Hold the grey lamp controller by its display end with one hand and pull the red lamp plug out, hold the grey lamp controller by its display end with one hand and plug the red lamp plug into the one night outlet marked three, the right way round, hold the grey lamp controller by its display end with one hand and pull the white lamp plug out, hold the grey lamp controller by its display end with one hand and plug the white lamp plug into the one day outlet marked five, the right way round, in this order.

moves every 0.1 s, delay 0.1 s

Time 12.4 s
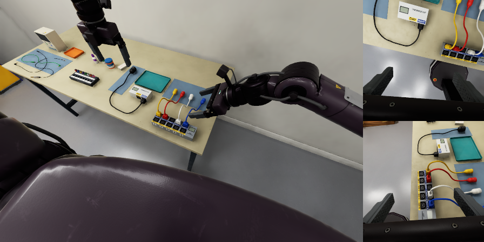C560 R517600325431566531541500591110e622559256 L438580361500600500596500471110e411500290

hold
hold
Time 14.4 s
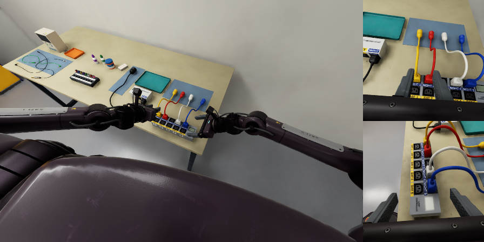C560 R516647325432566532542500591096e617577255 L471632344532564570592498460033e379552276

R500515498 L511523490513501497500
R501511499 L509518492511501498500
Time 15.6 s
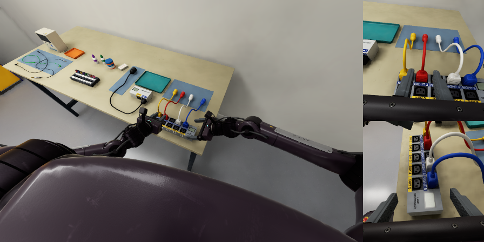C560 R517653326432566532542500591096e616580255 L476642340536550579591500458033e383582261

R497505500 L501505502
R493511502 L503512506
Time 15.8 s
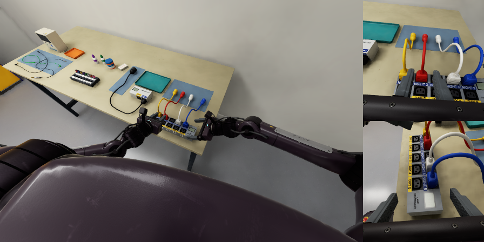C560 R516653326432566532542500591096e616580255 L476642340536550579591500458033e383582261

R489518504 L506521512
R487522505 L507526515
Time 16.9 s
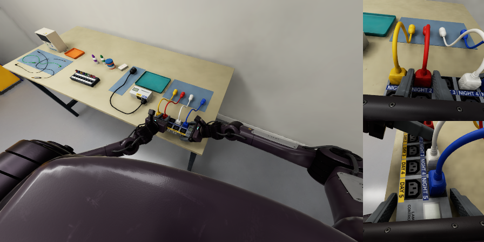C560 R507669330432566532542500591096e605589262 L480657350536550579591500458033e392597259

R501499499500500501460 L501499499
hold
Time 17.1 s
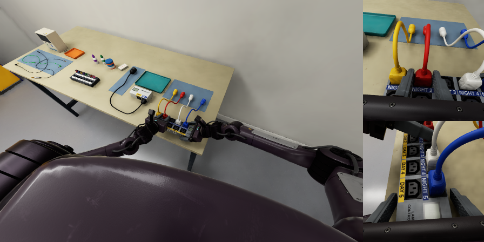C560 R507669330431565532542500591095e605589262 L480658350536550579591500458033e392597259

R500499499500500500460
R500499499500500499460
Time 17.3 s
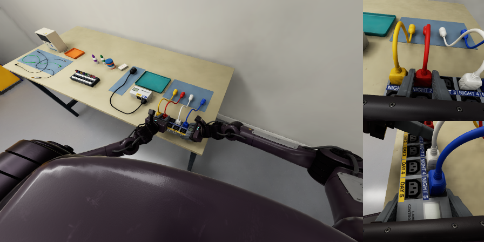C560 R507669330431565532542500591075e605589261 L480658350536550579591500459029e392597259

R500499499500500499490
R500499499501500500490
R500499499501500500490
hold
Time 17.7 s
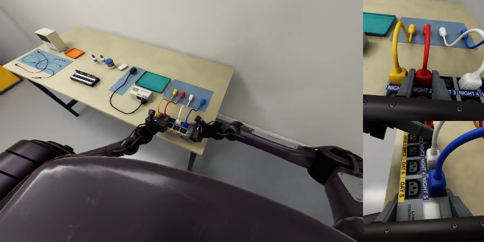C560 R507669330431565532542500591075e605589261 L480658350536550579591500459029e392597259

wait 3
R501504499500500499500 L501497499
R502507499500500498500 L501494499
R502509499 L501493499502501503500
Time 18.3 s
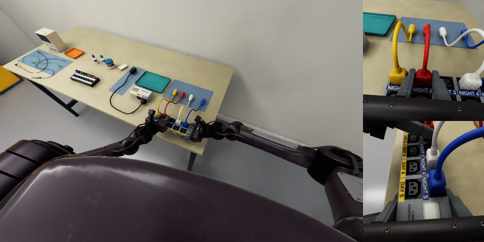C560 R507669330431565531542500591075e605589262 L480658350535550579591500459029e392597260

R503511499 L502492500503501505500
R503511499499501497500 L501493500500500497500
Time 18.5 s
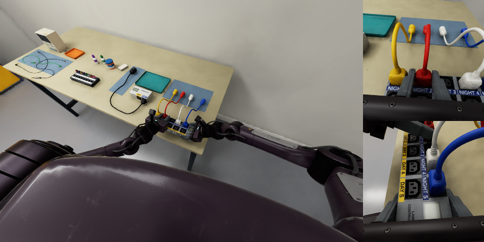C560 R507669330430565531541500591075e605589262 L480657350534551579591504458029e392597260

L501493501497500490500
L501494500501500498500
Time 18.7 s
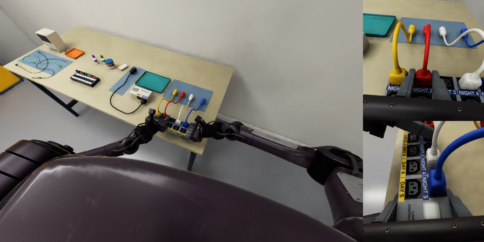C560 R507669330430565531541500591074e605589262 L480657350537551578591498458029e391596260

L502493500505500507500
L501494500502500500500
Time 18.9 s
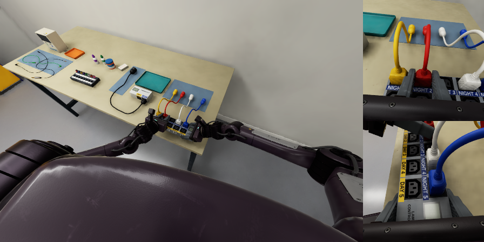C560 R507669330431565532541500591075e605589262 L481657350535551579591502458029e392597260

L500495500498500491500
L500496500500500498500
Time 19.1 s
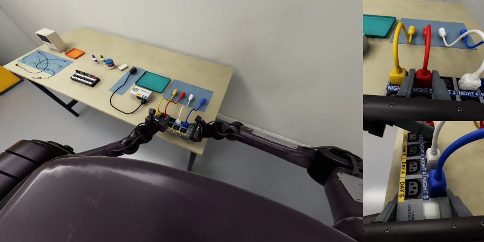C560 R507669330431564532542500591075e605590262 L480656350536550578591500458029e392597260

L501495499504500507500
L500495499502500500500
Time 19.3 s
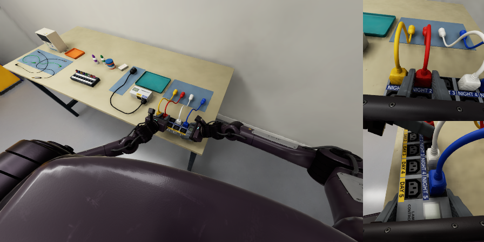C560 R507669330431565532542500591075e605589262 L481656350535551579591501458029e392597260

L499496500498500492500e493491504
R502512499 L500496500500500498500
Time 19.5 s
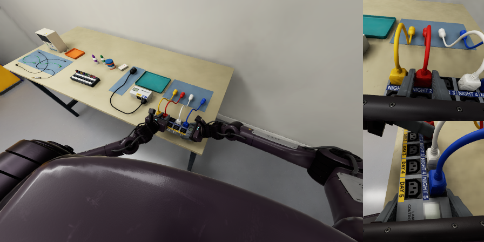C560 R507669330431565532542500591075e605590262 L480656350536550579591499458029e392597260

L501496499504500507500
L500495499501500501500
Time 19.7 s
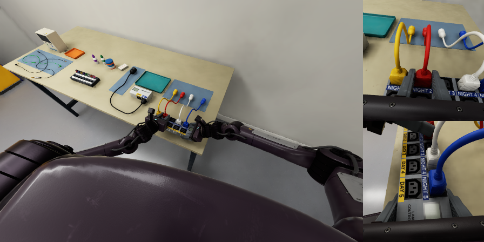C560 R507668330431565532542500591074e605589262 L481656350536550579591501458029e391596261

L499497500497500492500
L499497499500500498500
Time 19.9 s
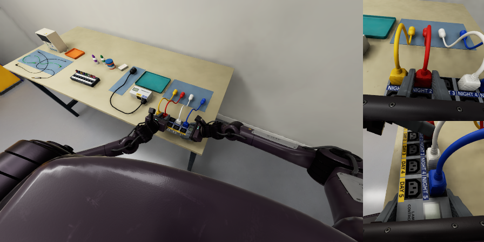C560 R507668330431565532542500591075e604589262 L480655350536551578591500458029e391596261

L500496499505500507500
R502511499 L500496499502500501500
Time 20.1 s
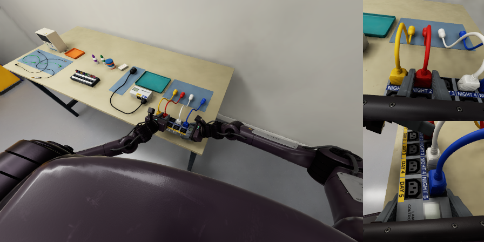C560 R507669330431565531541500591075e605589262 L481655350536551579591501458029e391596261

L499497500497500492500
L500497500500500498500
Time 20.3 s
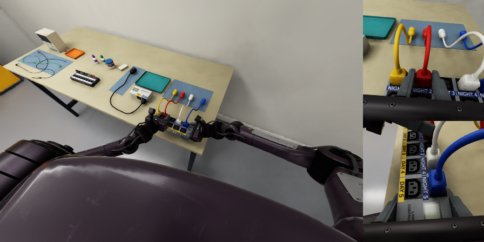C560 R507668330431565532542500591075e604589262 L480655350536550578591500458029e391596261

L500496499504500507500
L500496499502500501500
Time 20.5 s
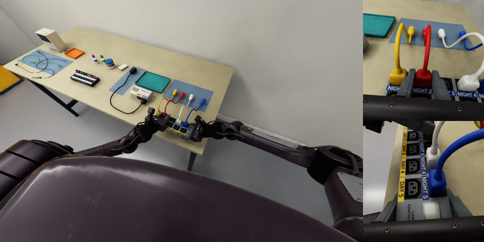C560 R507669330431565532542500591075e605589262 L481655350536551579591501458029e391596261

L499497500498500492500
L499497500500500498500
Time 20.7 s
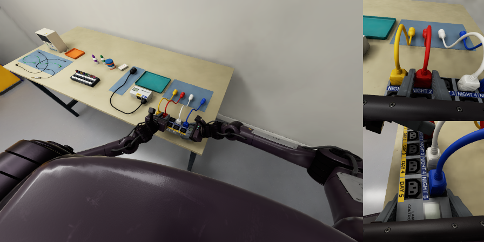C560 R507669331431565532542500591075e604589262 L480655350536550579591500458029e391596261

L500497499504500507500
L500496499501500501500
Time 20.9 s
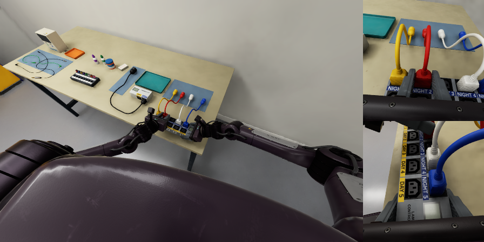C560 R507669330431566532542500591075e605589262 L481655350536550579591501458029e391596261

L499498499497500493500
L500501498499500499500
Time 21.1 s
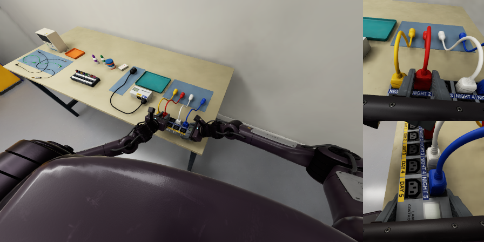C559 R507669331432567531542500591075e604589263 L481653351537549579591499458029e391596261

L500502498503500509500
L501501499502500506500
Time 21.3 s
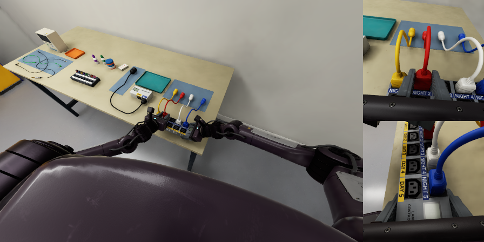C560 R508669331432567531542500591075e605589263 L481653351536549579591501458029e391595261

L500501499499500498500
L499501499498500496500
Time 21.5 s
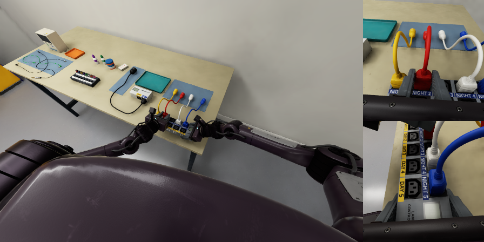C559 R507669331432567531542500591075e604589263 L481654350535550580591504458029e392597261

L500500499
hold
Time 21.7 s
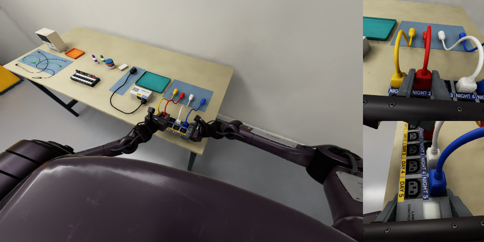C560 R507669331432567531542500591075e604589263 L481654350536549579591501458029e391596260

hold
R502507499 L502494498
R502505499500500500500 L504489497
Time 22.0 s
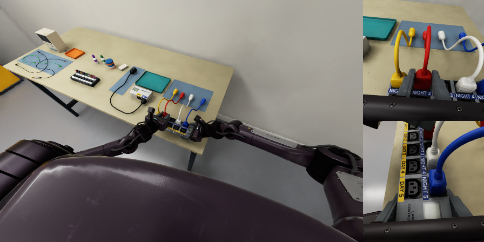C560 R507669331432567531542500591075e604589263 L481654350536550579591501458029e391596260

L512491494
L519496491
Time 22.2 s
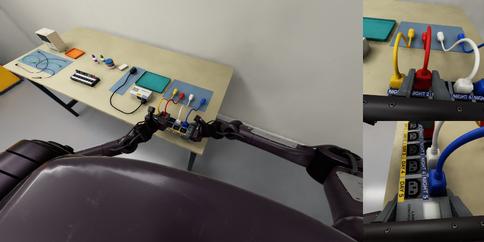C560 R507669330432567531542500591075e604589263 L481651350536550579591500458029e391595260

L522499490
L518500491
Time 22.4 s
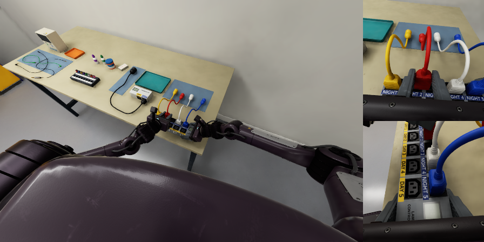C560 R507669330432567531542500591075e604589263 L487651347536550579591500458029e395600259

L510501494
L503502498
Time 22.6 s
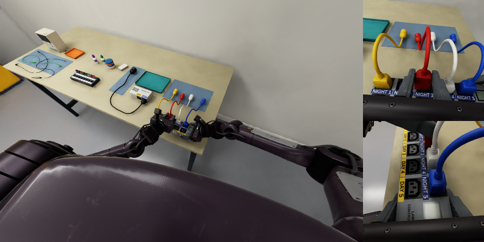C560 R507669330432567531542500591075e604589263 L490651346536550579591500458029e396602258

L500503500
L500503500
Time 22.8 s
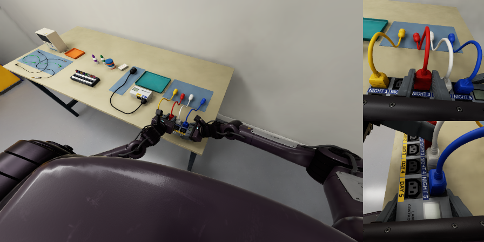C560 R507669330432567531542500591075e604589263 L490651346536550579591501458029e396602258

hold
hold
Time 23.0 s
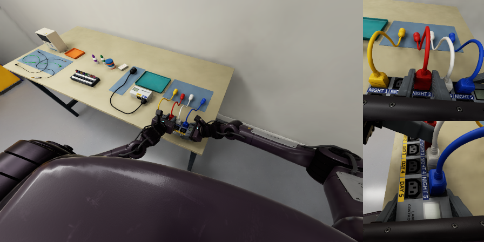C560 R507669330432567531542500591075e604589263 L490652346536550579591501458029e397602258

hold
hold
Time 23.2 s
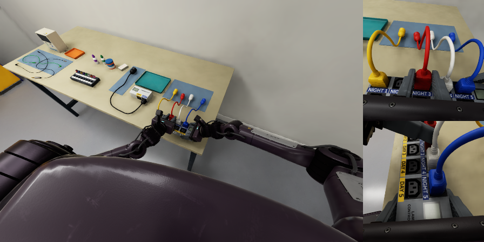C560 R507669330432567531542500591075e604589263 L490652346536550579591500458029e397603258

L501501500
L501502500
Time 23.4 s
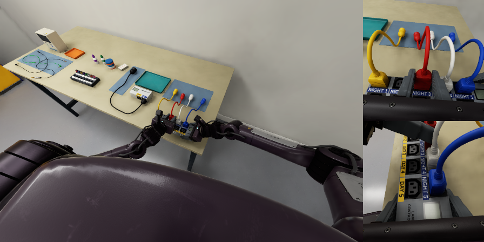C560 R507669330432567531542500591075e604589263 L490652346536550579591500458029e397603258

L501503499
L500506499
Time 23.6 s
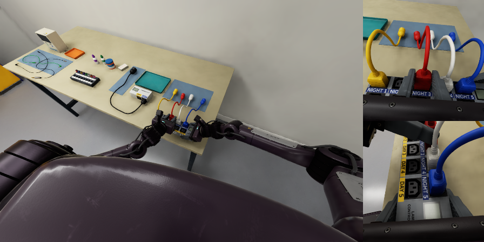C560 R507669330432567531542500591075e604589263 L490653346536550579591501458029e397603258

L500508499
L500506499e500500504
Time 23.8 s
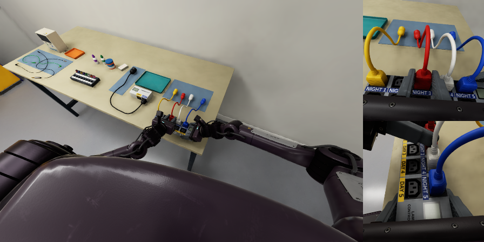C560 R507669330432567531542500591075e604589263 L490655346536550579591500458029e397603258

L500503499499500500500e499499504
hold
